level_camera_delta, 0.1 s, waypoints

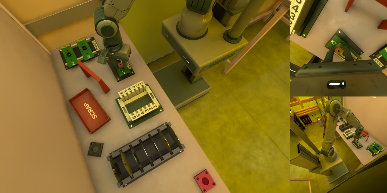R -131 528 372, 0 100 0, -97 0 25, 33. Base. Camera 1440, -3 93 37, 100 4 0

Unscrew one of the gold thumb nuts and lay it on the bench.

R500500500500533500500 B500500500
